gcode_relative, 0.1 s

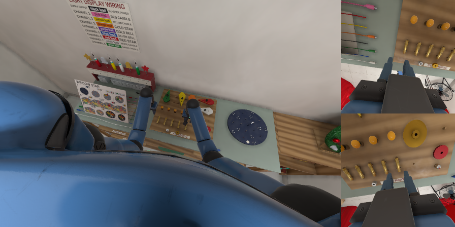R 474 -12 127, 0 0 -100, 0 -100 0, 32. L 455 264 160, 0 0 -100, 0 -100 0, 31. Base. Camera 91 16 951, 44 12 -89, 27 -96 0

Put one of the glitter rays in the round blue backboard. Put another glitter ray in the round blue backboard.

T1 G91 G1 X-0.1 Y-1.0 Z6.3
T2 G91 G1 X1.0 Y-6.9 Z-0.7
